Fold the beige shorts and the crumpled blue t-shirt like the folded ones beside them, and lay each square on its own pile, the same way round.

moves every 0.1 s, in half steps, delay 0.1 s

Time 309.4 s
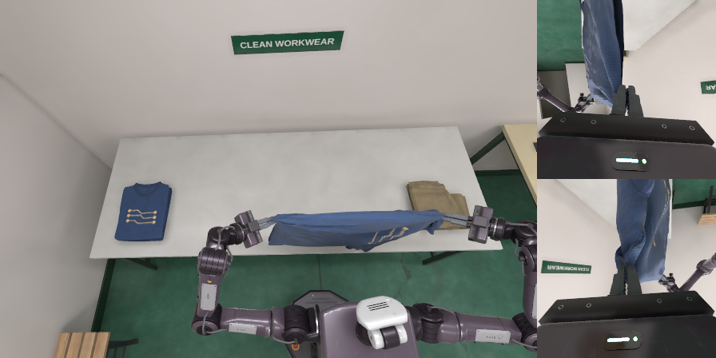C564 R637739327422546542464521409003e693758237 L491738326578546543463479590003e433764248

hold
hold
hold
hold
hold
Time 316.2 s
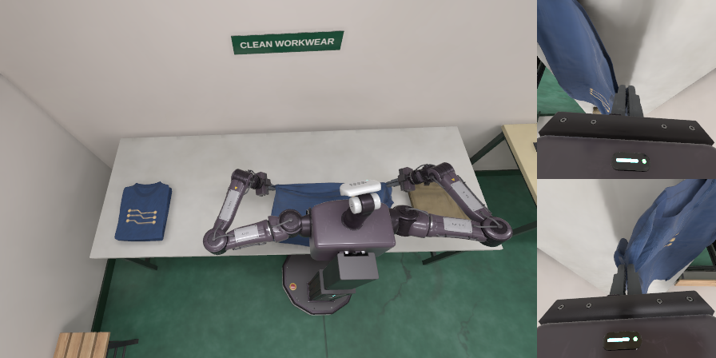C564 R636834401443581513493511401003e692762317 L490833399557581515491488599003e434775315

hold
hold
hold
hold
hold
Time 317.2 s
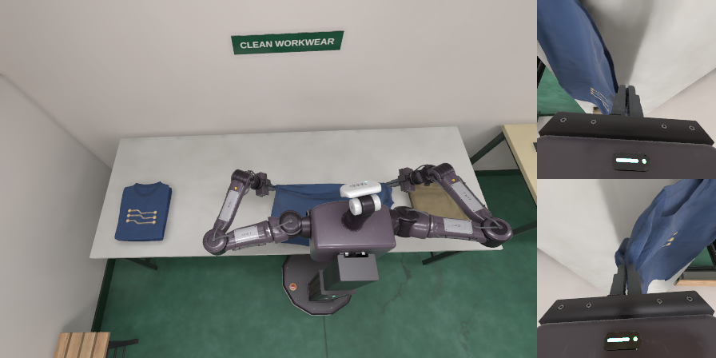C564 R636833400443581513493512401003e692762318 L490833399557581515491488599003e434775316

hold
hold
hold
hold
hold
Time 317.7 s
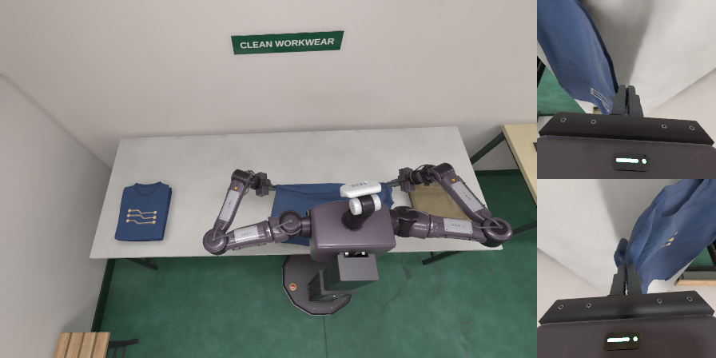C564 R636834400443581513493511401003e692762318 L490833399557581515491488599003e434775316

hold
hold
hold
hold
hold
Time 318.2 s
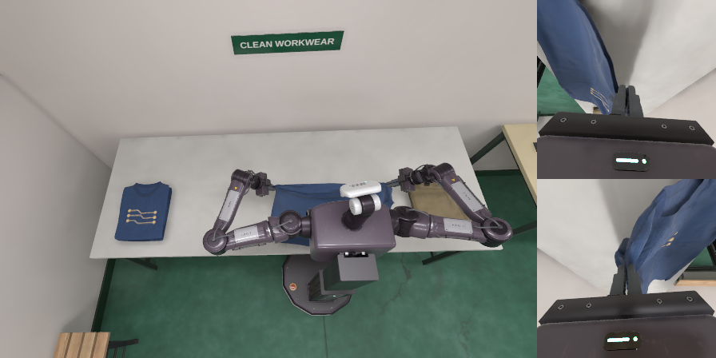C564 R636834400443581513493511401003e692762318 L490833399557581515491488599003e434775316

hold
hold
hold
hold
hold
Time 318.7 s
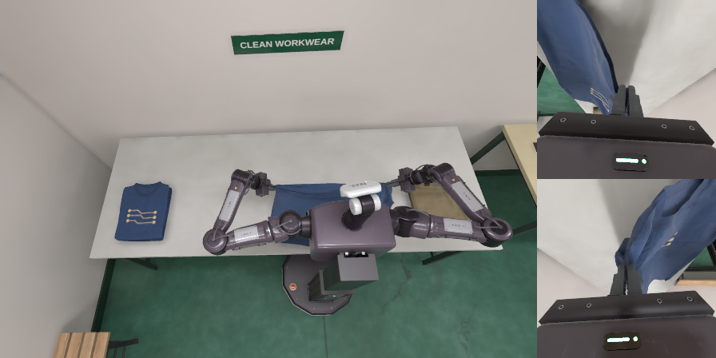C564 R636834400443581513493511401003e692762318 L490833399557581515491488599003e434775316

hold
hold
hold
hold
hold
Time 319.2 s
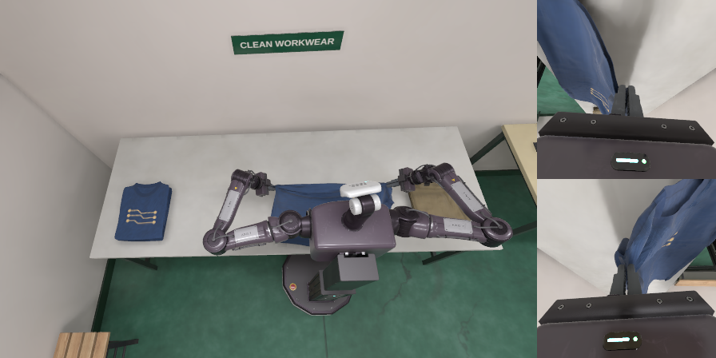C564 R636834400443581513493511401003e692762318 L490833399557581515491488599003e434775316

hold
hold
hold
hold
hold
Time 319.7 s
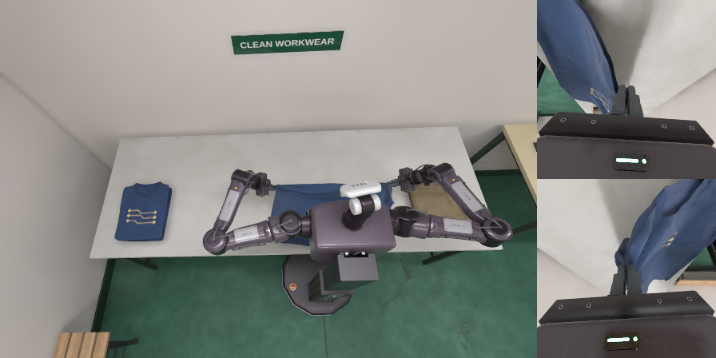C564 R636834400443581513493511401003e692762318 L490833399557581515491488599003e434775316

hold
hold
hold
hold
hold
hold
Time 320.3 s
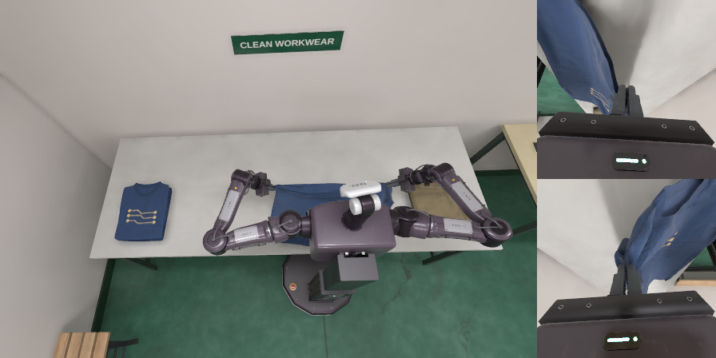C564 R636834400443581513493511401003e692762318 L490833399557581515491488599003e434775316

R500502506 L500502506
R501506511500500497500 L500506513500500503500
R500510518 L500510518
R501514527501500496500 L499514526499500504500
R501516533501500493500 L500516531499500507500
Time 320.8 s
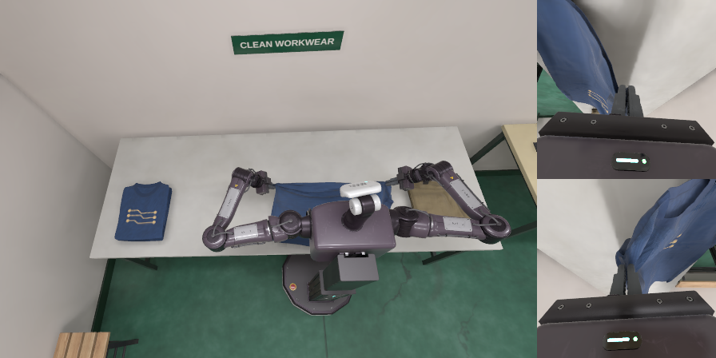C564 R636835404444582513493512401003e693764321 L490835403555582515491488599003e433774319

R501518535501500493500 L500520537501500508500
R500524543501500493500 L498524543502500507500
R502526547499500492500 L498526548501500508500
R501526548499500492500 L498528548499500510500
R500528550501500490500 L498528548501502508500
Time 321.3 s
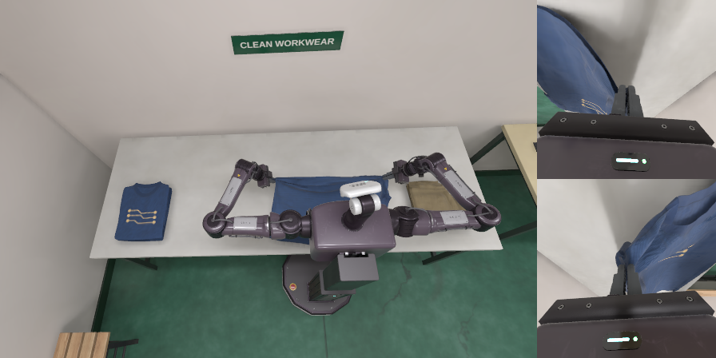C564 R636842416450586513494512401003e695771335 L490842415549586514492488599003e432774333

R501528548501500490500 L498528548501502508500
R501528548501500490500 L498528548501500508500
R501528548501500490500 L498528548501500508500
R502530547501500490500 L498530548502500510500
R502530547502500491500 L501530548501500511500
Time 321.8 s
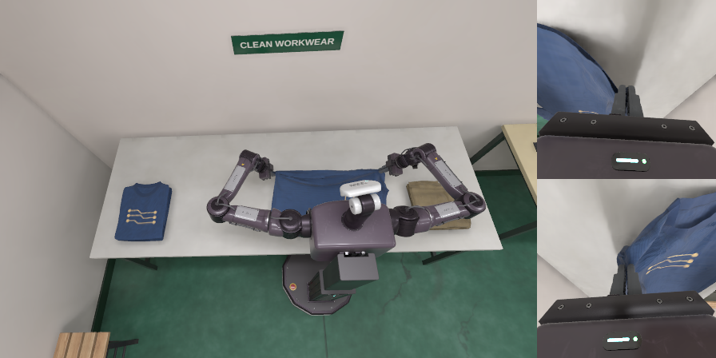C564 R636851430458590513495512401003e692781351 L490851429542590514494488599003e434775349

R501530548502500491500 L499530547499500510500e520500562
R501530548501500490500 L499530547501500508500
R501532545501500490500 L498528548502500510500
R501532545501500490500 L498532546501500511500
R501532545501500490500 L499532544499500510500
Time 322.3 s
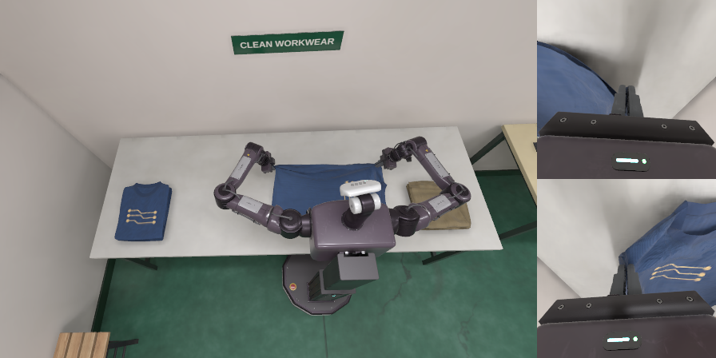C564 R637860444466593513496513401003e686789365 L489860443533593514495487599003e439776364

R501532545501500490500 L501532545501500508500
R501532545501500490500e465508549 L499532547502500510500
R501532545501500490500 L498534546501500511500
R501532545501500490500 L499534544499500510500
R499534544501500490500 L499534544501500508500
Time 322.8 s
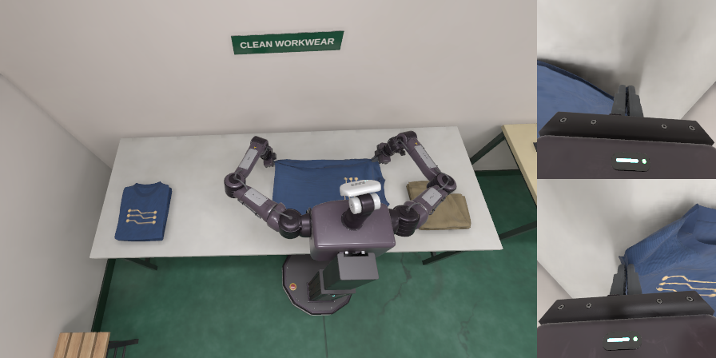C564 R637870458475596513498513401003e677792378 L489870457524596513496487599003e448779378

R499534544501500490500 L499532544502500510500
R500530540502500491500 L499530538502500510500
R500526534502500491500 L500528534501500508500
R499522528501500493500 L501522527500500506500
R499518523500500494500 L500518521500500506500
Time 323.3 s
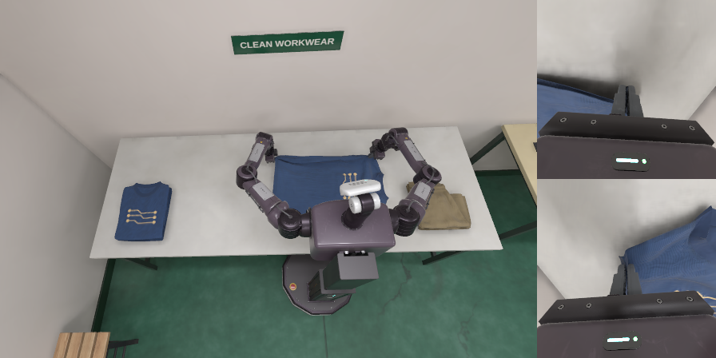C564 R637879470483598513499513401003e666795389 L489879469517598514497487599003e460783390

R498514514501500496500 L500514516500500506500
R499510510 L499508510
R500504503501500498500 L500502503502500501500
hold
L500498497
